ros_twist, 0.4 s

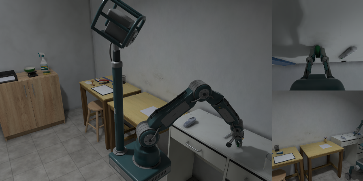R 589 -267 22, 45 -2 -89, 5 100 1, 12. Base. Camera -618 -689 842, 59 72 -37, 77 -63 0

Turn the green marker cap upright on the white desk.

twist: {linear: {x: 0.015, y: -0.001, z: 0.005}, angular: {x: 0.04, y: 0.65, z: 0.01}}
gripper: {position: 0.009}
cmd_vel: {linear: {x: 0.000, y: 0.000}, angular: {z: 0.000}}
